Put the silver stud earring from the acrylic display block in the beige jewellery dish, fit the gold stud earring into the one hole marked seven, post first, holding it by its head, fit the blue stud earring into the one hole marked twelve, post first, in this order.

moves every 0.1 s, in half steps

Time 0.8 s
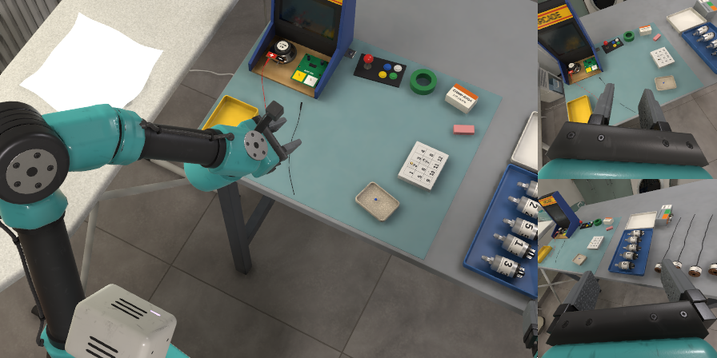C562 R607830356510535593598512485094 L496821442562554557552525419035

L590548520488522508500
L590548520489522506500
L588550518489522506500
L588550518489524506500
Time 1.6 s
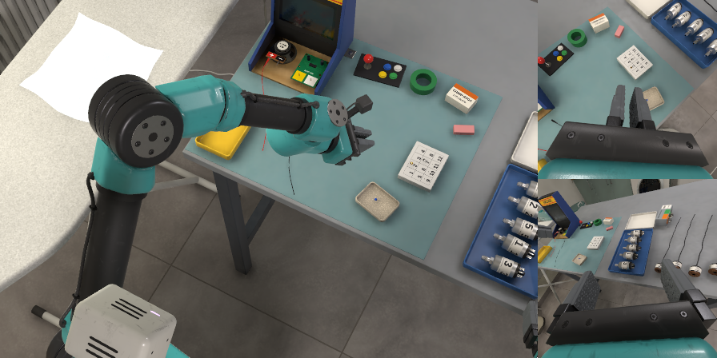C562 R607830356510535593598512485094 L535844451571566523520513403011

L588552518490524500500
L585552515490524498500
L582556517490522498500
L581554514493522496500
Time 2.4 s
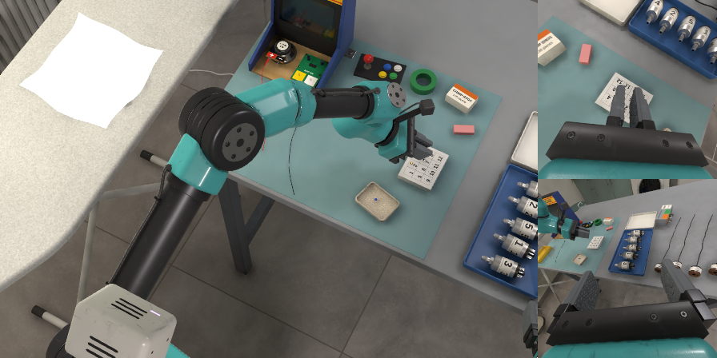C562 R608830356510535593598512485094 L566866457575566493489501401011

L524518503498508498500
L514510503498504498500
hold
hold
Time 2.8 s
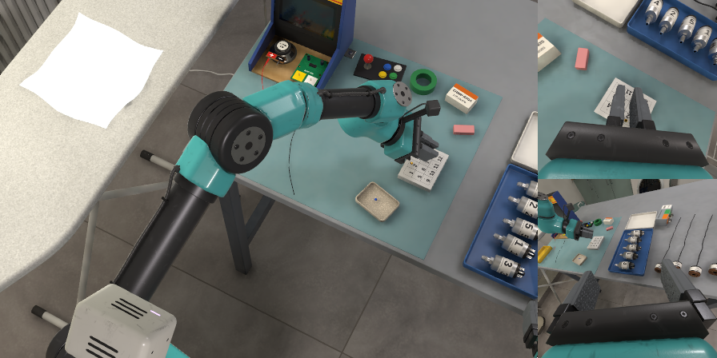C562 R608830356510534593598512485094 L568868457576565490487500401011

hold
hold
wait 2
L502510502
L501520504
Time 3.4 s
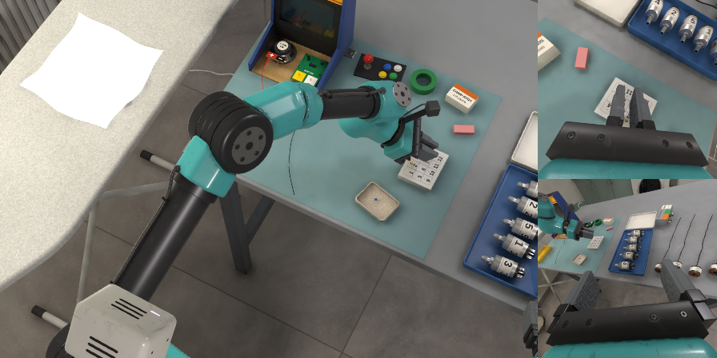C562 R608830356510534593598512485094 L569869457576565490487500401011

L501528504
L501528504
L500522502
L500512500
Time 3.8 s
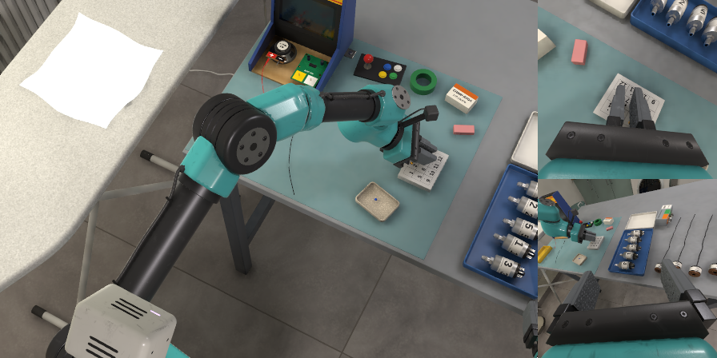C562 R608830356510534593598512485094 L568874458576565490487500401011

L500508500
hold
L500500500
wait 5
L500500500500498500500
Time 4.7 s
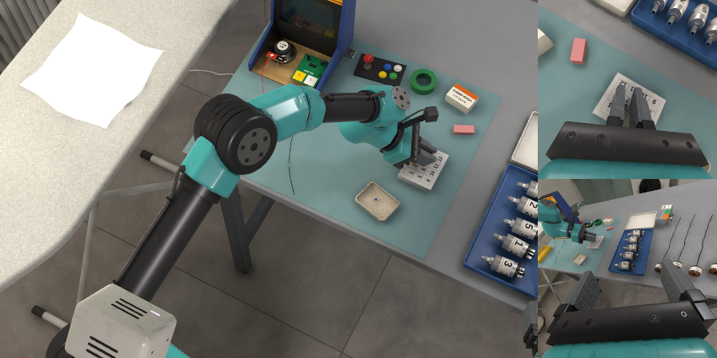C562 R608830356510534593598512485094 L569875458576565490487500401011

L500500500500496500500
L500500500500496500500
hold
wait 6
L500500500500500500497
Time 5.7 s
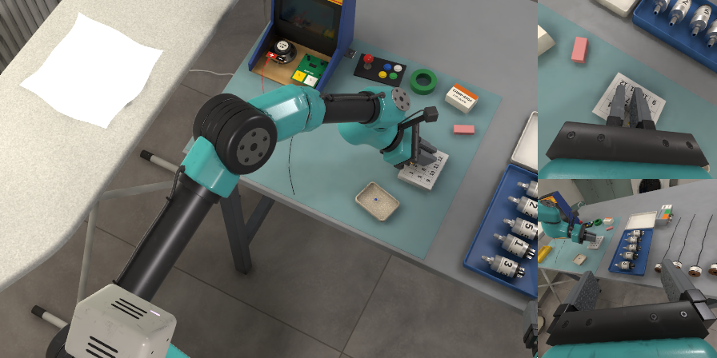C562 R608830356510534593598512485094 L569875458576565492489500401011

hold
hold
L500500500500500500497
hold
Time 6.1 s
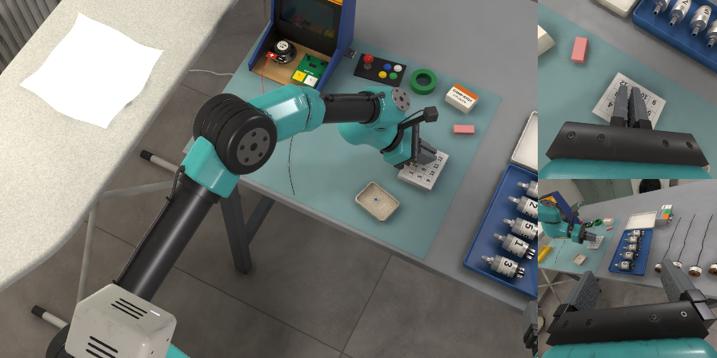C562 R608830356510534593598512485094 L569875458576565492489500401005

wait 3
L500498500500500500506
L500496500
L500492500
L500490500
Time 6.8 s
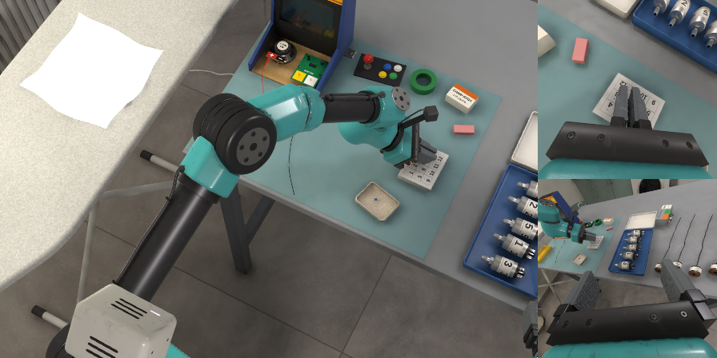C562 R608830356510534593598512485094 L569874458576565492489500401005

L500486500
L500484500
L500484500
L498486500
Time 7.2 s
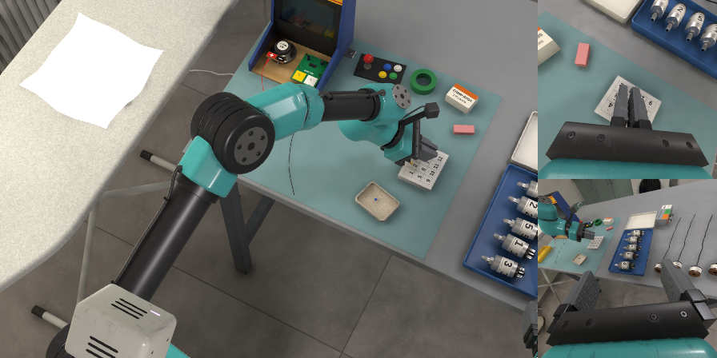C562 R608830356510534593598512485094 L569871458576565492489500401005

L491486492
L481488482
L469490469500500502500
L459492459501500506500
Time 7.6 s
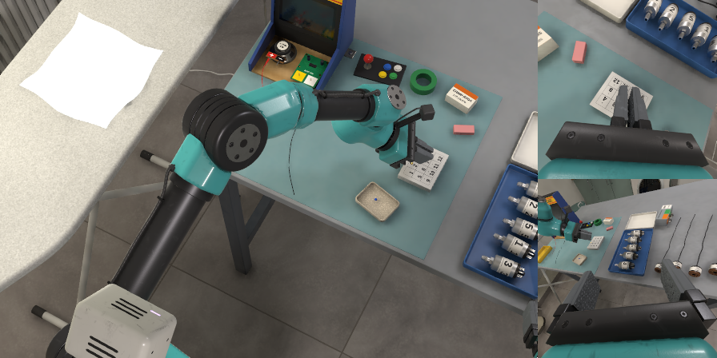C562 R608830356510534593598512485094 L565868454576565492490500401005

L450502447502502511500
L441512437501502516500
L443516439502502519500
L446516444503502517500
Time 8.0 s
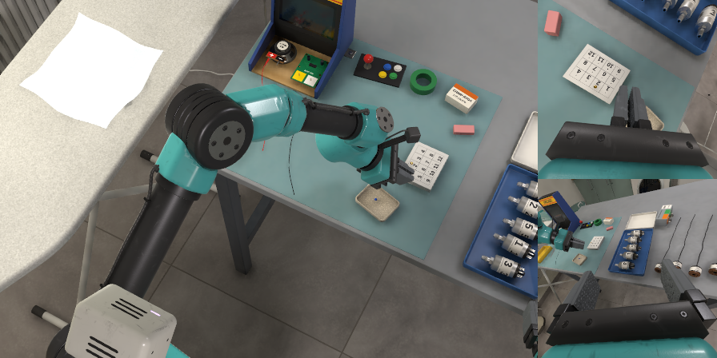C562 R608830356510534593598512485094 L553870442569572492489500401005

L455514452501502515500
L465512462502502513500
L475508472502500509500
L483506484501500506500
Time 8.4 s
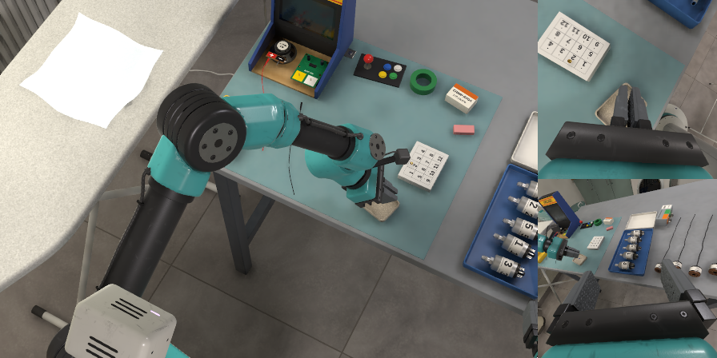C562 R608830356510534593598512485094 L545872433562578493488500401005

L493502493
hold
hold
hold
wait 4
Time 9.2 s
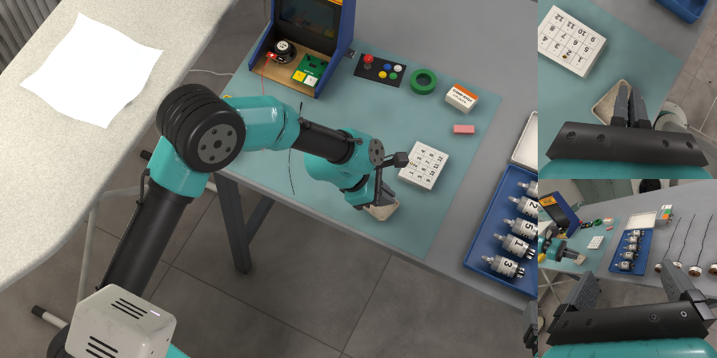C562 R608830356510534593598512485094 L544872432561579493488500401005

L498510500
L500518500
L502518500
L504512499
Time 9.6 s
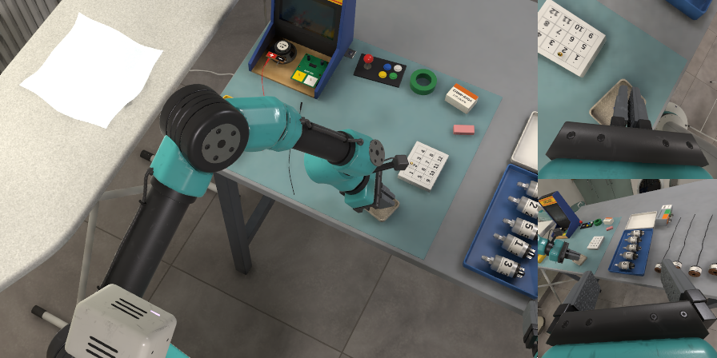C562 R608830356510534593598512485094 L544875432561579492487500401005

L506508499
L508508500
L508510500
L506510499
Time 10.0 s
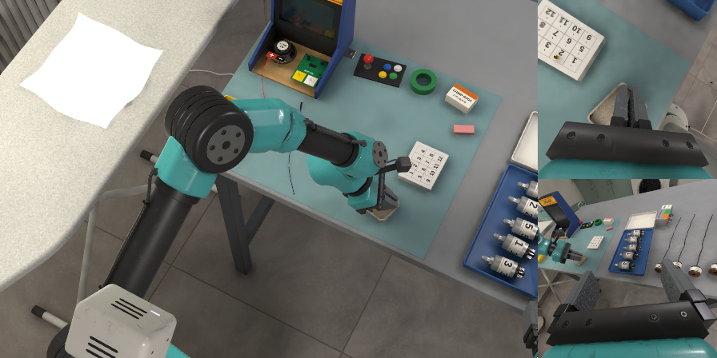C562 R608830356510534593598512485094 L546877432561579492487500401005

hold
hold
hold
L500500500500500500510
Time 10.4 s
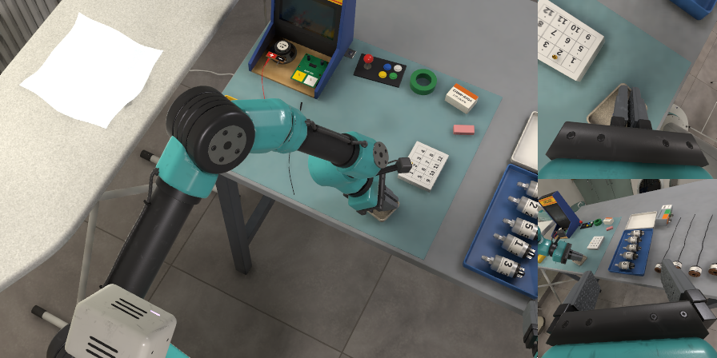C562 R608830356510534593598512485094 L546878432561579492488500401005

L500500500500500500507
hold
hold
hold
hold
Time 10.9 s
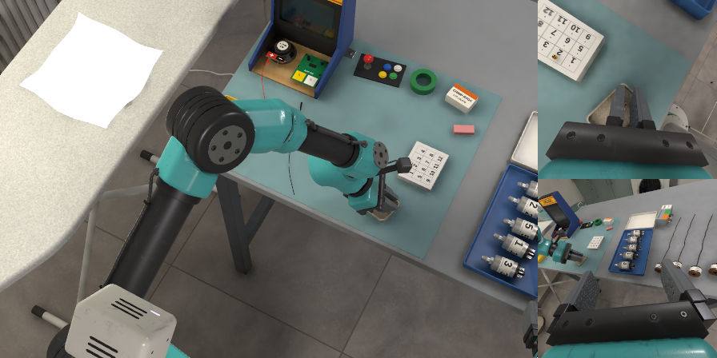C562 R608830356510534593598512485094 L546878432561579492487500401012

L500486500
L502472502
L508462512498500498500
L517462526499500494500
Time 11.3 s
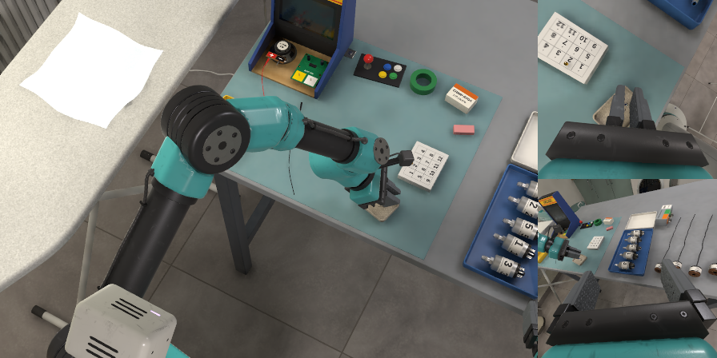C562 R608830356510534593598512485094 L547871434562578492488500401012

L531476547498500487500
L543496562497500483500
L547506571497500483500
L544506566499500484500
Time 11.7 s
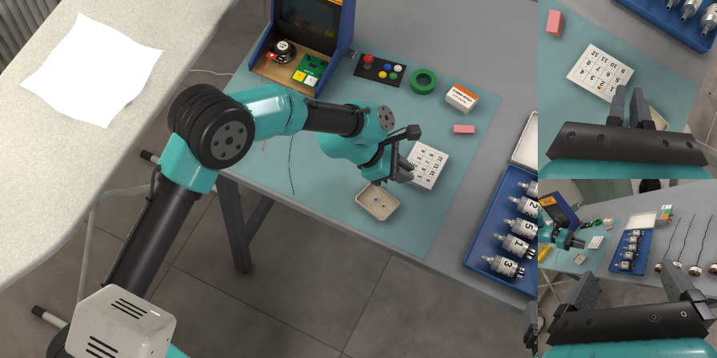C562 R608830356510535593598512485094 L556870447570571491487500401012

L536506554499500485500
L528504542498500487500
L520504533500500492500
L511502518499500494500
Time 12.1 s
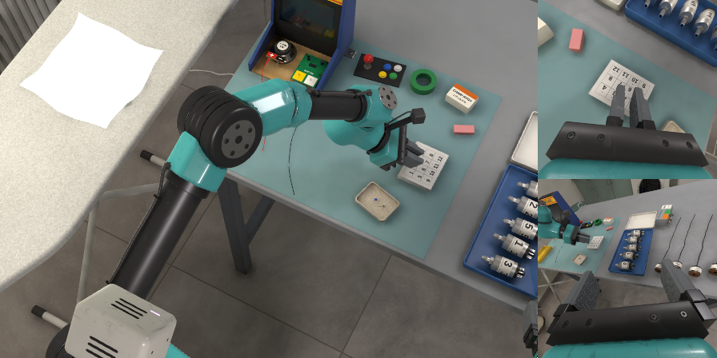C562 R608830356510535593598512485094 L561871455575565490487500401012

L505500507
L502500502
hold
hold
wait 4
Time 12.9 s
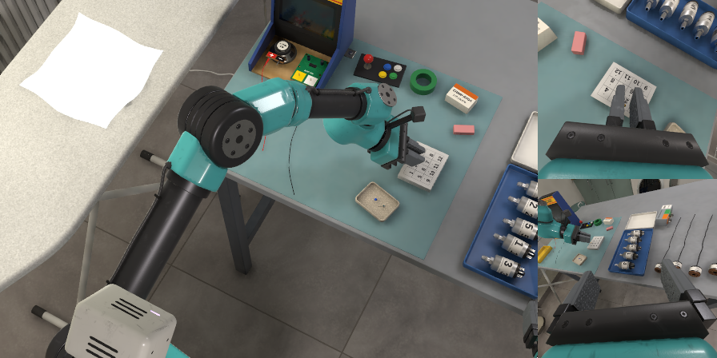C562 R608830356510534593598512485094 L562871456576564490487500401012

L500510500
L500518500
L500518502
L500512502
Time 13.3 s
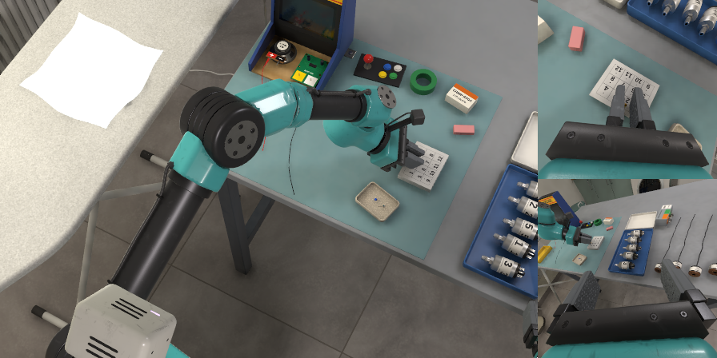C562 R608830356510534593598512485094 L562875456576564490487500401012

L500506500
hold
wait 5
L500500500500500500497
hold
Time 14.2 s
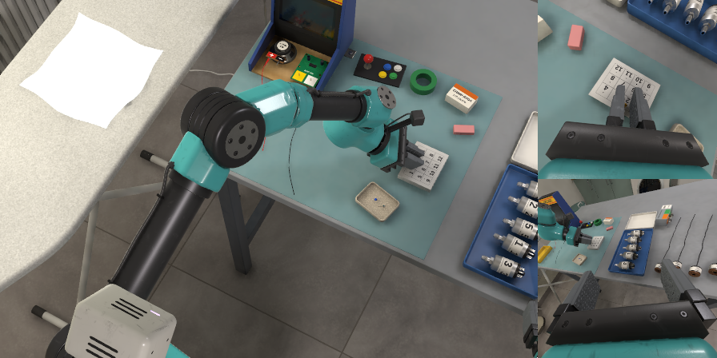C562 R608830356510534593598512485094 L562875456576564490487500401010

L500500500500500500497
hold
L500500500500500500497
hold
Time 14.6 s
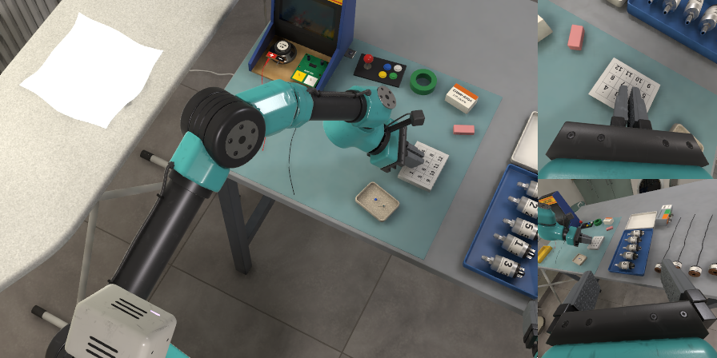C562 R608830356510534593598512485094 L562875456576564490487500401004

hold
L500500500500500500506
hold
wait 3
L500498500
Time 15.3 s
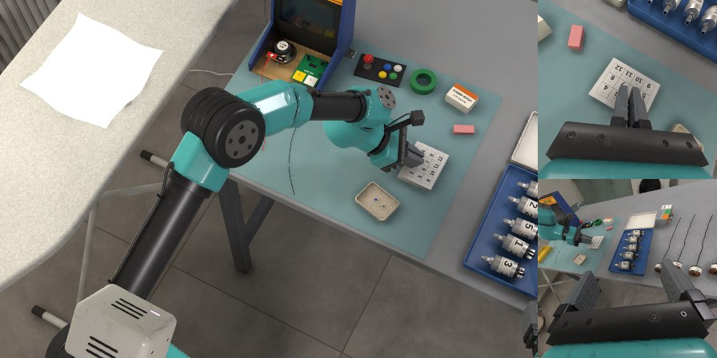C562 R608830356510534593598512485094 L562875456576564490487500401005

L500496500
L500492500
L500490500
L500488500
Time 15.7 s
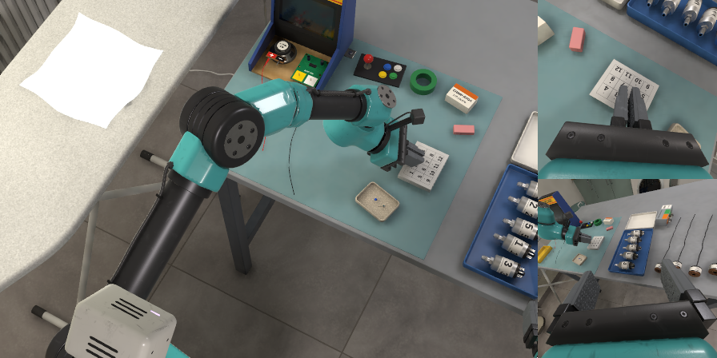C562 R608830356510534593598512485094 L562873456576564490487500401005

L500488500500500500506
L500488500
L500490500500500500506
L500494500
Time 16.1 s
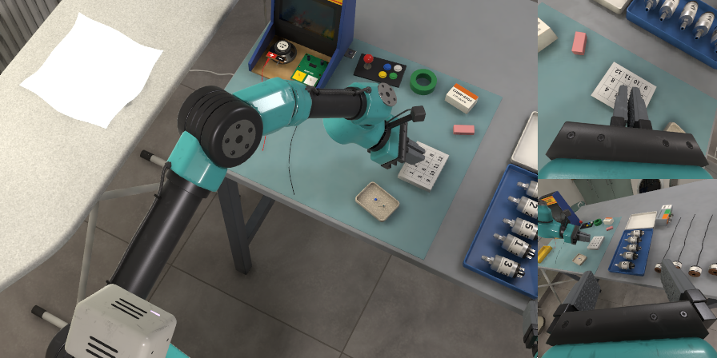C562 R608830356510534593598512485094 L562871456576564490487500401005

L502496500
L512498502
L524500505
L525504505
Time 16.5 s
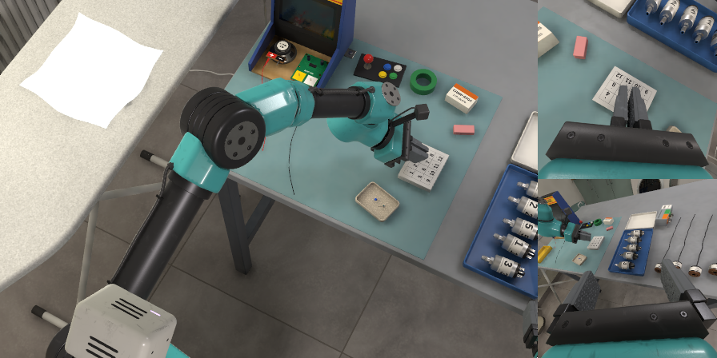C562 R608830356510535593598512485094 L564870457576564490487500401005

L523506507
L517506506
L514508503
hold
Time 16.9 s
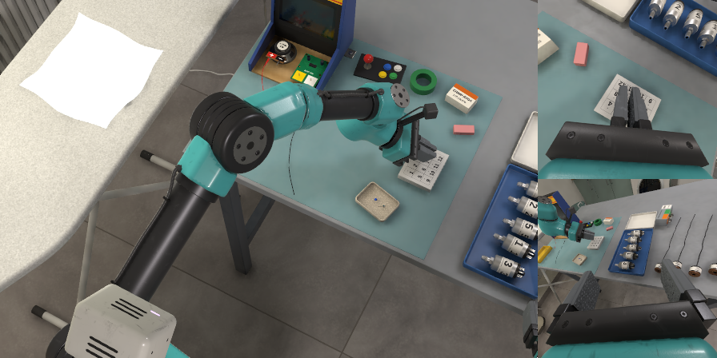C562 R607830356510535593598512485094 L568872458576564490487500401005

hold
hold
hold
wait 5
L502500502498498502500
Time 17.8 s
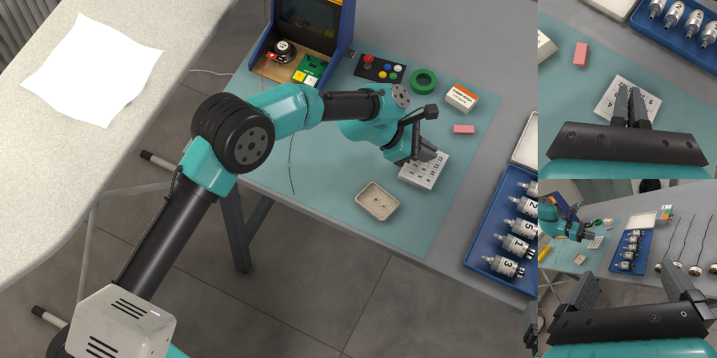C562 R608830356510534593598512485094 L568872458576564490488500401005

hold
hold
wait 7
L500502500
hold
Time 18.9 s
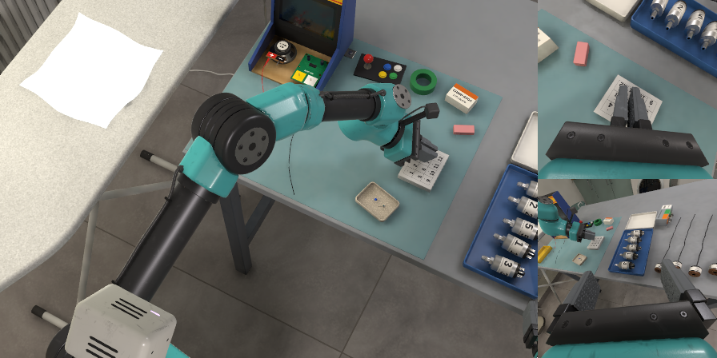C562 R608830356510534593598512485094 L569872458576565490488499401005

L500502500
L500502500
hold
L500502500
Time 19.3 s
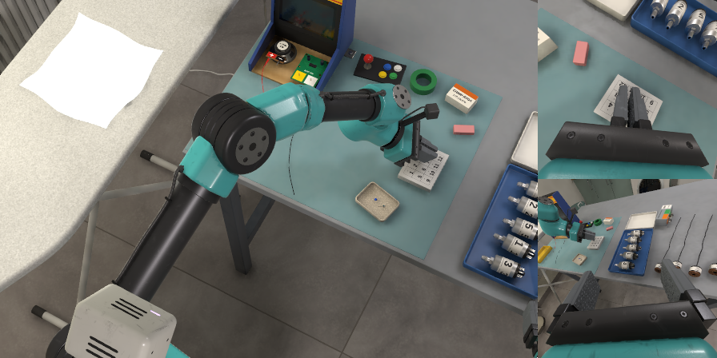C562 R608830356510534593598512485094 L569873458576565490488499401005

L500502500
L500504500
L500506500
L500508500
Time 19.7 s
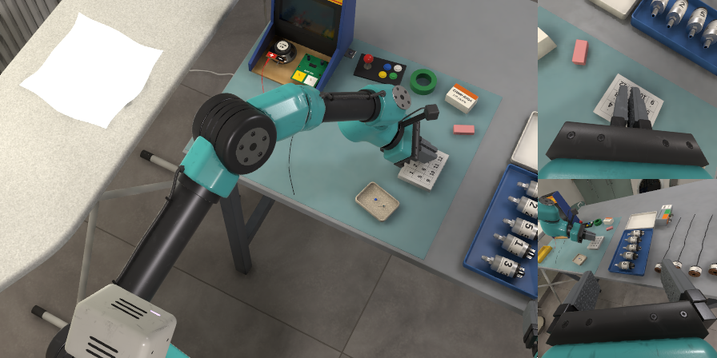C562 R608830356510534593598512485094 L569874458576565490488499401005

L500510500
L500508500
hold
hold
L500500500500500500510
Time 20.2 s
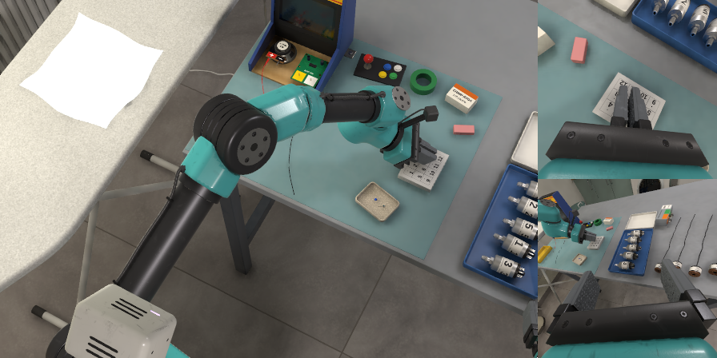C562 R608830356510534593598512485094 L569875458576565490488499401005

L500500500500500500509
hold
hold
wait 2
L500496500
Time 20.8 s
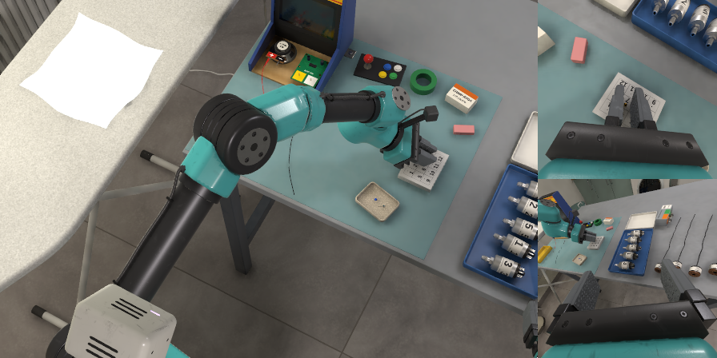C562 R608830356510534593598512485094 L569875458576565490488499401014

L500490500
L500482500
L498476498500500500510
L495472495
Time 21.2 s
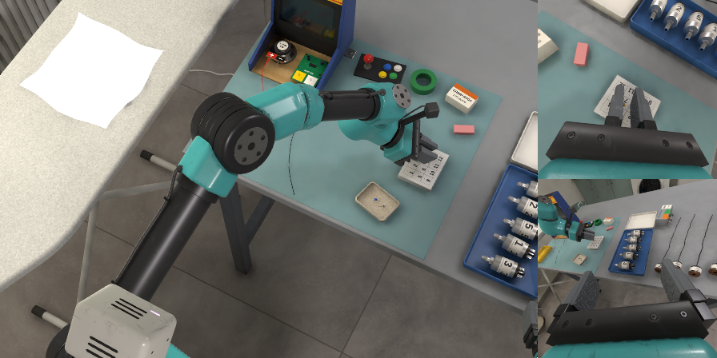C562 R608830356510534593598512485094 L568871458576565490488499401018

L489470492500500498500
L484462487501500496500
L479450483501500494500
L472438478501502494500
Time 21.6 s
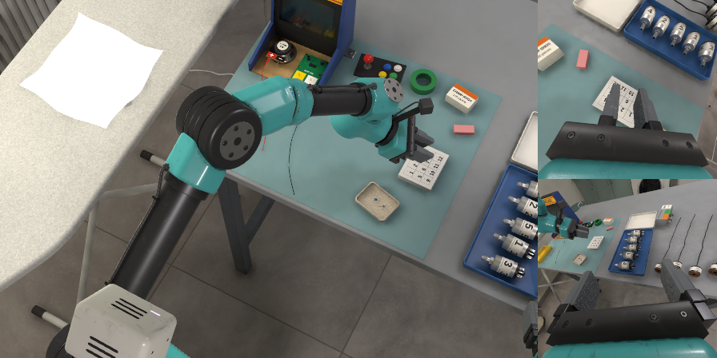C562 R608830356510534593598512485094 L564861454578562491488500401024

L463430472501502494500
L447446459501502494500
L437476448501502496500
L439518451
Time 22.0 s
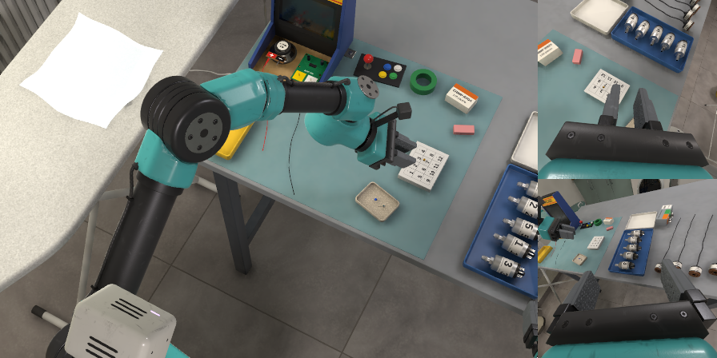C562 R607830356510534593598512485094 L553852445580559491487502401024

L449554461499500504500
L459572471499500506500
L468570475499502506500
L473564480499502506500
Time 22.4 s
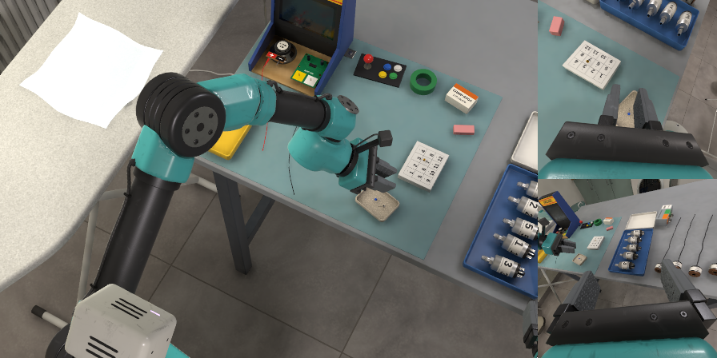C562 R607830356510534593598512485094 L544867438577563490487501401024

L481548484499502504500
L486532489499500504500
L491522494
hold
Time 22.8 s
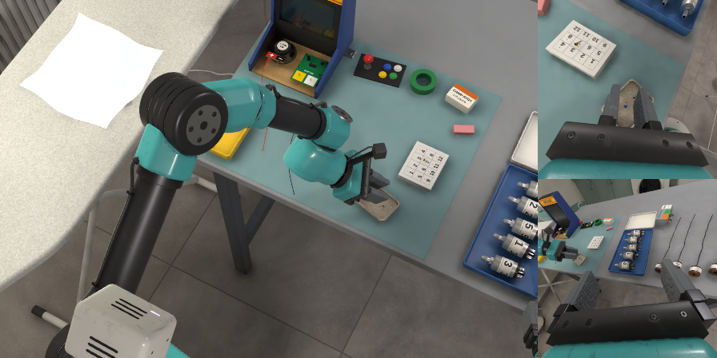C562 R608830356510535593598512485094 L541873436576564490487500401024

L498504500
hold
hold
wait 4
L500502500500502500493
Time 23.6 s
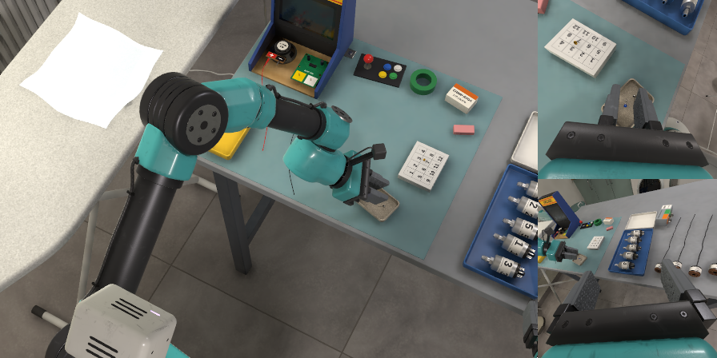C562 R608830356510534593598512485094 L541874436576564490487500401024

L500508500
L498512498
L498510498
L498510500
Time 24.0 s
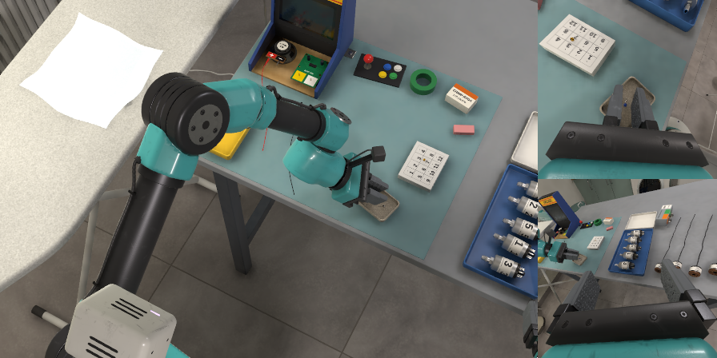C562 R608830356510534593598512485094 L541876436576564489486500401017

L500510500
L500510498
L500508498
L500506500
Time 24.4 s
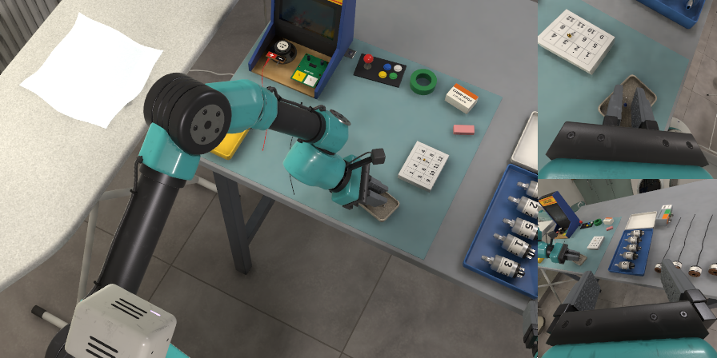C562 R608830356510534593598512485094 L541878436576564489486500401017

hold
L500502500
L500502500
L500504500
L500500500
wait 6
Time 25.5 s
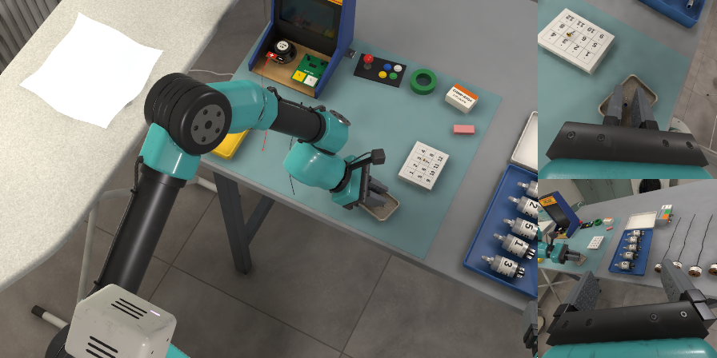C562 R608830356510534593598512485094 L541878436576564489486500401017

L500500500500498500500
L500500500500496500500
L500500500500496500500
hold
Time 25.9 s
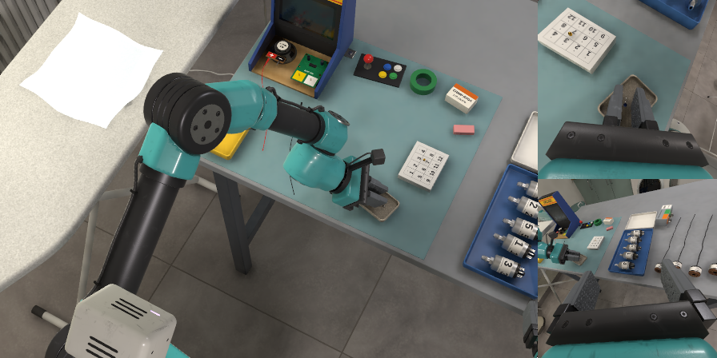C562 R608830356510534593598512485094 L541878436576564491488500401017

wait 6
L500500500500500500496
hold
hold
L500500500500500500497
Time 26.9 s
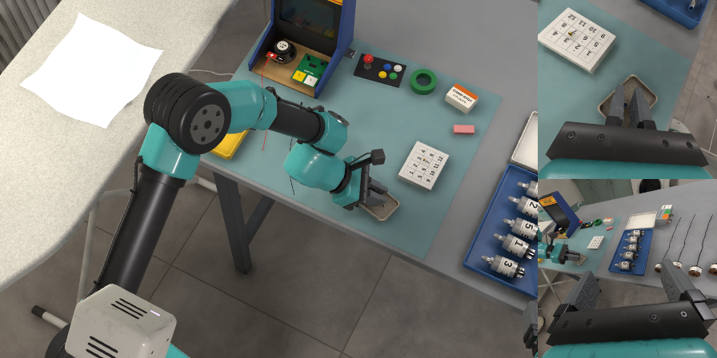C562 R608830356510534593598512485094 L541878436576564491488500401013

hold
L500500500500500500497
hold
L500500500500500500497
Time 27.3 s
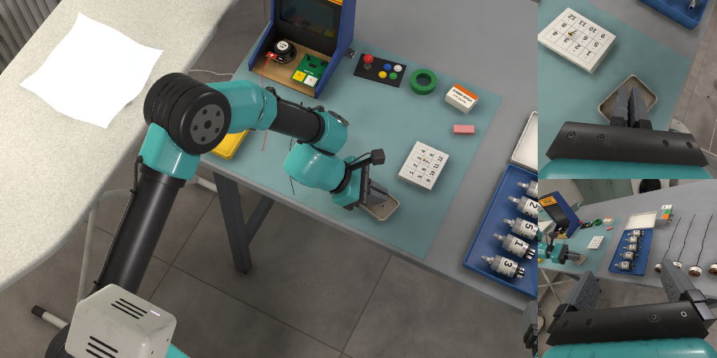C562 R608830356510534593598512485094 L541878436576564491488500401005

hold
hold
L500500500500500500506
hold
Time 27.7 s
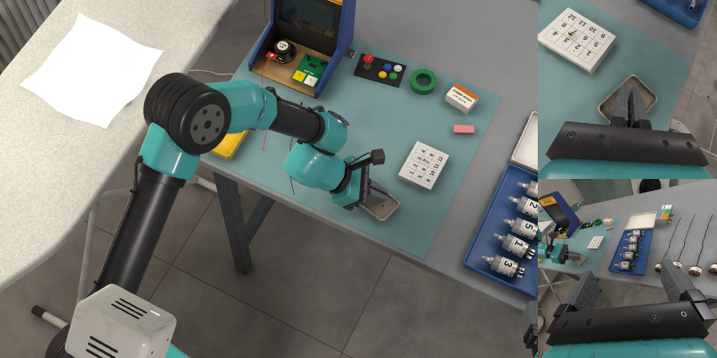C562 R608830356510534593598512485094 L541878436576564491488500401005

hold
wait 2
L500486500502502502500
L502474500503504507500
L509468504503508513500
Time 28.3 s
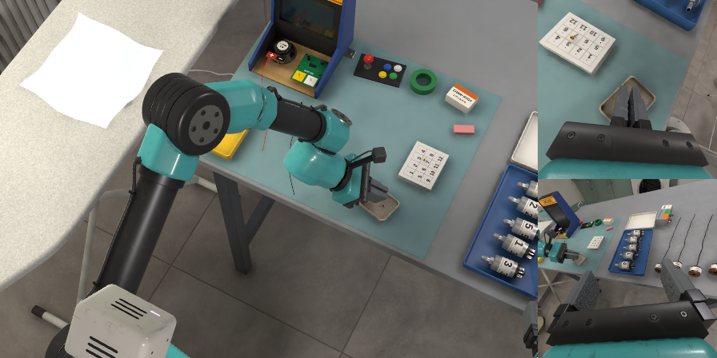C562 R607830356510534593598512485094 L541875436575566490487501401005

L516470509507512518500
L527480518510514520500
L534492521510514522500
L542498527511514525500
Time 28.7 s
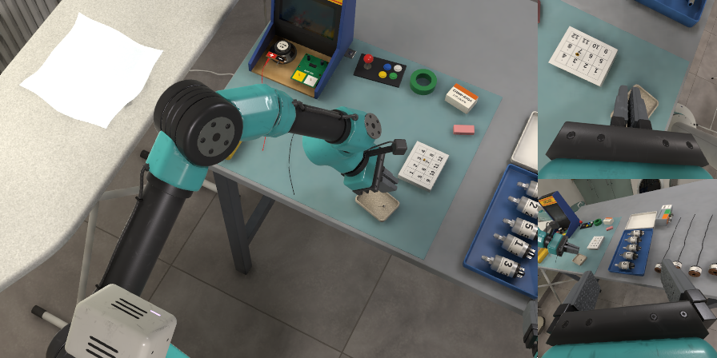C562 R608830356510535593598512485094 L547871439563576487476503403005

L547498532513516527500
L550500535513518527500
L552500535513518527500
L550502535513518527500
